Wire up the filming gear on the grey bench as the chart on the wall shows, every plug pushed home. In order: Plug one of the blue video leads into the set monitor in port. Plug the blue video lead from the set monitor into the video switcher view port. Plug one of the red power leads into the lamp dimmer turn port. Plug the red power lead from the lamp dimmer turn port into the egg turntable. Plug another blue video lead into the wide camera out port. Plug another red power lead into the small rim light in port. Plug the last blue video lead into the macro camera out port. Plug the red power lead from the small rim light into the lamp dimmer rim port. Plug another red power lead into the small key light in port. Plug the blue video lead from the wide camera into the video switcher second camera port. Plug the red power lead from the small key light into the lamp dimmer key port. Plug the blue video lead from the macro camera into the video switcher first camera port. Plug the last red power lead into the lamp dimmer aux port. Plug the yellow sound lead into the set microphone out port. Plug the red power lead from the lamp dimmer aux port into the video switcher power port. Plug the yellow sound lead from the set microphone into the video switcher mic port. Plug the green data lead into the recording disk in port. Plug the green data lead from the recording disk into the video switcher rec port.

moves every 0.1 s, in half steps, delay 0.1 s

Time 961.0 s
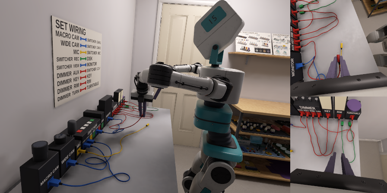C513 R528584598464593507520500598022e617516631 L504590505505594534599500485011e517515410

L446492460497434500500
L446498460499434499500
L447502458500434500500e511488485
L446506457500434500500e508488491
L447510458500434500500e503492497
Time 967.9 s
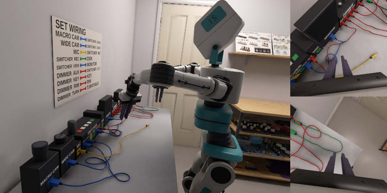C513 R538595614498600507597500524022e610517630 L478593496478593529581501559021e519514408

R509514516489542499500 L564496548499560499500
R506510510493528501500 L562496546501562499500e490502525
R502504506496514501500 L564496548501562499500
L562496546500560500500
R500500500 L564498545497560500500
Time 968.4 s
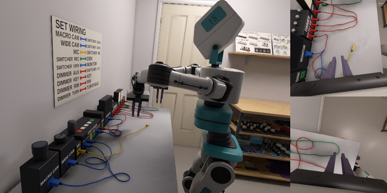C513 R539598617500600499600500495022e612519631 L496592509498594535600500505021e516515413

L564498545499558499500
L564510545500548500500
L558522542500534500500e489508545
L545526533500518500500
L529522520
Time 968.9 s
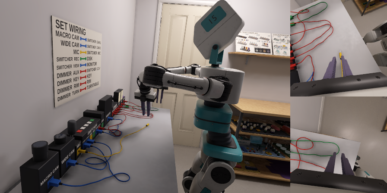C513 R539598617500600500600500495022e612519631 L513595521513594531593500462021e512518425

L515514511
hold
hold
hold
L499510499
L499524499
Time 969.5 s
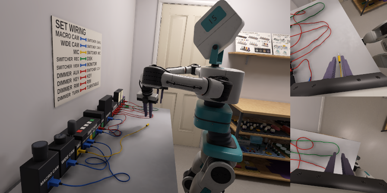C513 R539598617500600500600500495022e612519631 L515597523513594532592500462021e512519428

L500536497
L499542499
L499544499
L500544500500502500500e498518507
L500536500e498514507
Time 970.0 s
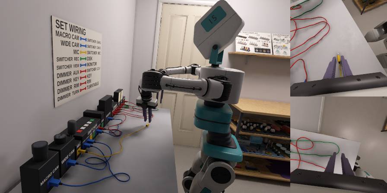C513 R539598617500600500600500495022e612519631 L515607523513594532592500462021e511524429

L500524500e500510503
L500518500e500506503
L499514499
hold
hold
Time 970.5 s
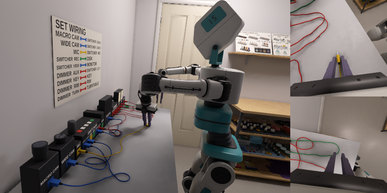C513 R540598617500600500600500495022e612520631 L515613523514594531592500461021e511527430

hold
L500506500500498500479
hold
L500506500500500500500
hold
hold
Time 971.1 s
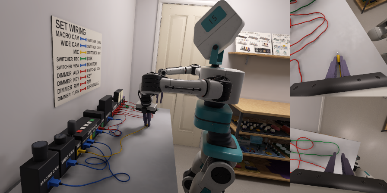C513 R540598617500600500600500495022e612519631 L515613523513594532592500461012e511527430

hold
L497496500
L497482500
L496454496500496500500
L490426485500490500500
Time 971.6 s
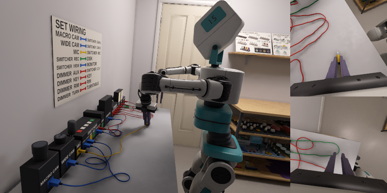C513 R539598617500600500600500495022e612520631 L515610523513594532592500462011e511526430

L479418470500478500500
L468430451499464499500e518454442
L458444441499456499500
L454454436499454499500
L452462433500452500500
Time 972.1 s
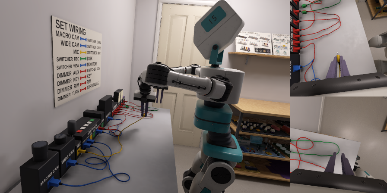C513 R539598617500600499600500495022e612519631 L507592511503594534600500491011e515516417

L449468430500450500500
L449474427500448500500e532484445
L451478426499448499500
L449482427497448500500
L449492425497448500500
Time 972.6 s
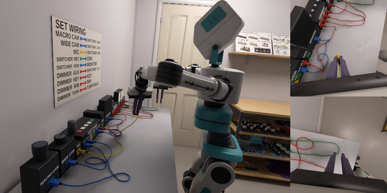C513 R539598617500600499600500495022e612519631 L493584491487594532592499539011e523512400

L449502425499448501500
L449508425500446500500e523502469
L449514425500446500500
L451520426499448501500
L452528425499450501500
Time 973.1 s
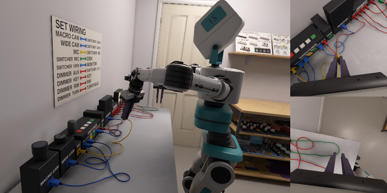C513 R539598617500600499600500495022e612519631 L479585471473594521562499579011e530513390

L454532426500450500500
L452538428500450500500
L452544430499452501500e500510497
L448548444499460501500e491508508
L444550464499474501500e479510521
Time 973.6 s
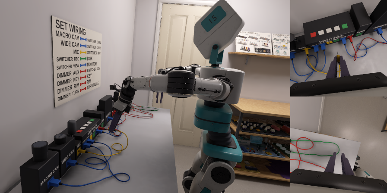C513 R539598617500600500600500495022e612519631 L466596451467594507519500598011e532517387

L449546484500486500500e474510528
L463534498
L480518502
L493506501
hold
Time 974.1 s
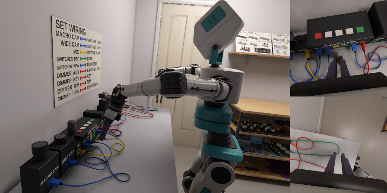C513 R539598617500600500600500495022e612519631 L456605448466594504510500599011e527520392

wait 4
L499500501
hold
hold
hold
R500510500500502500494 L493500498500500503500
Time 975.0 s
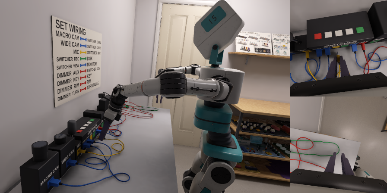C513 R539598617500600500600500495022e612519631 L455605448466594504510500599011e527520393

R503524500500504500500e500498500 L486500496500500506500
R503536500501506499500 L485500498500500506500
R500542500500508500500 L484500500
R500546500500506500500 L484500500
R501544501501504501500 L483500502
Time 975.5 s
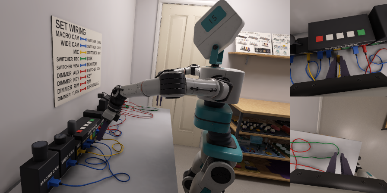C513 R540604617501600500600499492016e611520631 L453605447463593504510500599011e526520393

R503534500 L481498503
R501526499 L477496501
R500518500 L470496505
R499514501 L464496505
L471496504
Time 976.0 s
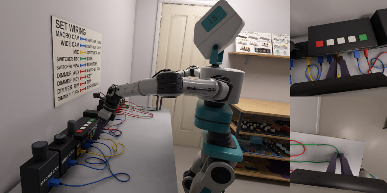C513 R540614617500600500599500489016e610523631 L448605448465594503510500599011e524520397

L481498503
L494498502
L506498500
L507498502
hold
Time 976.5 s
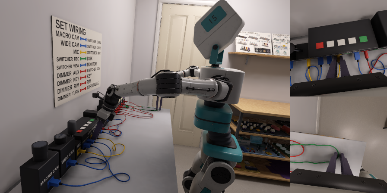C513 R540614617500600500599500489015e610523631 L447605448463593503510501599011e524521396

hold
L501498501500500500500
hold
hold
hold
L500500500
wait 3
R500504500500500500484 L500500500500500500510
hold
hold
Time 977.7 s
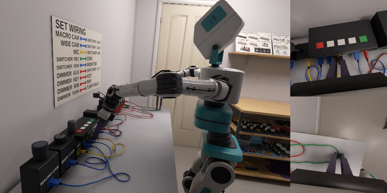C513 R540614617500600500599500489016e610523631 L447605448463593503510500599011e524521396

hold
hold
hold
R500500500 L501496501
R500482500 L508482501
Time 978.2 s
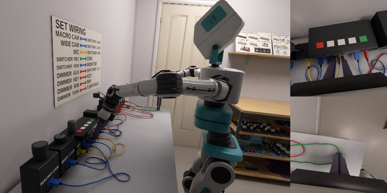C513 R540614617500600500599500489003e610523631 L447605448463593503510500600021e524521396

R497456500 L523466501501500499500
R486420499 L546450504501502499500
R472392498 L570444510500504500500
R459380499e468456488 L590454517499506499500
R448380498 L601466520499506499500
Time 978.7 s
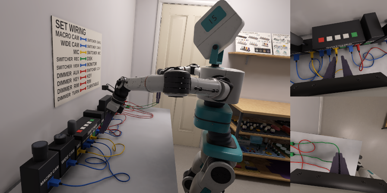C513 R536595617500600500599500489003e610519631 L459593449463593505512500599021e530518390

R434388497 L605472522500506500500e535492467
R419400496500498500500 L605474522500508500500e531492472
R401418497500494500500 L599478522500508497500
R390428496503492503500 L584484519500506497500
R398422497507488507500 L560490514
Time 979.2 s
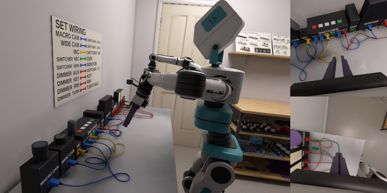C513 R514567616501600499600499492003e591507622 L487586455462592507519500598021e538516381

R418406498508484515500 L538492507499502499500
R451388498510482520500e491452468 L520496504
R479378494511480525500e523446490
R491374478508476525500e529448493
R494378460506474522500e518452487
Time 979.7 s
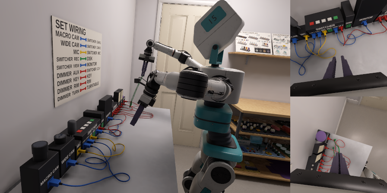C513 R498538614483598506598516509003e580496611 L493584457463593507520501598021e540516380

R495392443505476517500e508458482
R499412432503476513500e507466481
R498448419501474510500e508478488
R499480405499474508500
R498500389500474506500
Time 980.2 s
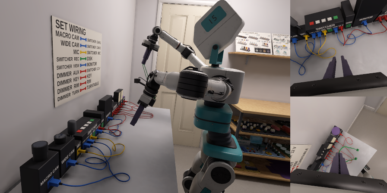C513 R498515595469595503590529533003e584486607 L493584457463593507520501598021e540516380

R499510378499474501500
R500512370497476500500e477492475
R501512368497476500500e477488467
R501510368497476500500e471490461
R501512368496478501500e469492458
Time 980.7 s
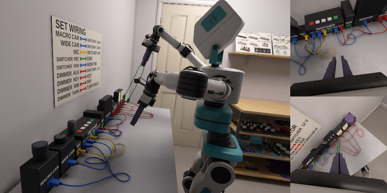C513 R497517565467594495580530551003e579484601 L493584457463593507520501598021e540516380

R501512368497478503500e467494454
R501510368497476505500e468494451
R501510368497476505500e468496448
R500510370495476507500e469498444
R499512372494478508500e472500444
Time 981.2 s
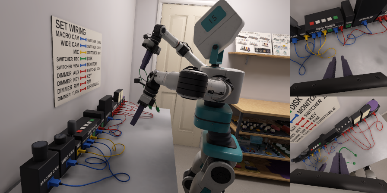C513 R498521524467593485565534568003e570482587 L493584457463593507520501598021e539516380

R502512378494480508500e475502447
R508514394494482508500e479504458
R511514418494486505500e486504469
R508508458
hold
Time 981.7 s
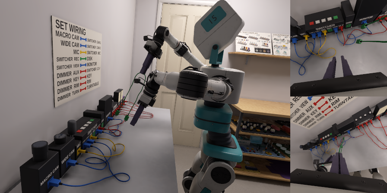C513 R499524497465590476551540576003e564482574 L493585457463593507520501598021e540516380

R500500500500498500500
R499500501500498500500
R500500500
hold
hold
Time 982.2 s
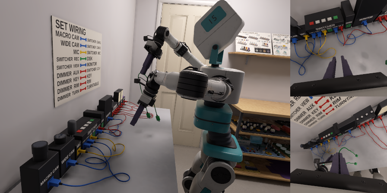C513 R499524496465590475550541576003e564483573 L493584457463593507520500598021e540516380

hold
hold
hold
R511538488502496496500
R523576477506494492500
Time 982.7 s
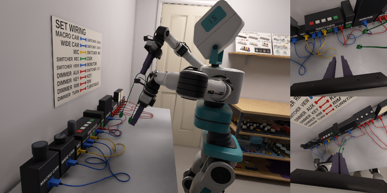C513 R500525496465590475550541576003e564482574 L493584457463593507520501598021e540516380

R531596483508494491500
R534596502508496488500e488524511
R542594532510498484500e492522521
R548592554514502480500e494524527
R551592570517502477500e495526531
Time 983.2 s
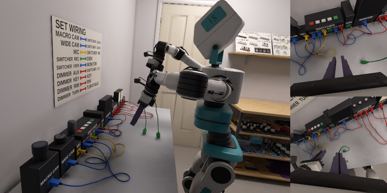C513 R509551498477596482551528581003e560489575 L493584457463593507520500598021e540516380

R553592576517502477500e498528534
R553594578518500478500e501528537
R553596578517500480500
R553594578512500484500
R550596578509500489500
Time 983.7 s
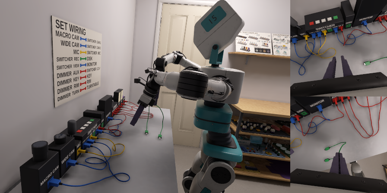C513 R524577518496600497555505583003e560497586 L493584457463593507520500598021e540516380

R550598578
R549596574e526536560
R545590567e527532551
R539578556
R527558540501500499500
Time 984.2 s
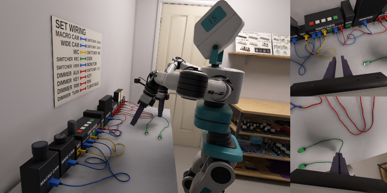C513 R537603539499600500555500583002e565508602 L494584457463593507520500598021e540516380

R516538524
R506518510
hold
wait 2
R500500500500500500525
hold
